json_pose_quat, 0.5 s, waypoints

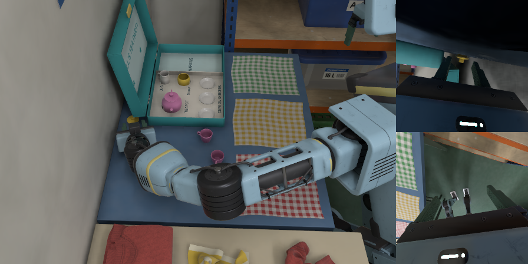R 478 -140 166, 0 0 -100, 0 -100 0, 110. L 554 652 23, 90 -19 -39, 21 98 -1, 48. Base. Camera -297 833 948, 60 -28 -75, -43 -90 0
{"right": {"position": [0.478, -0.140, 0.166], "rotation": [0.000, 1.000, 0.000, 0.000], "gripper": 0.110}, "left": {"position": [0.554, 0.652, 0.023], "rotation": [0.548, 0.086, 0.830, -0.060], "gripper": 0.048}, "base": [0.000, 0.000, 0.000]}

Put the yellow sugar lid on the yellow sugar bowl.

{"left": {"position": [0.592, 0.645, 0.018], "rotation": [0.549, 0.092, 0.829, -0.058]}}
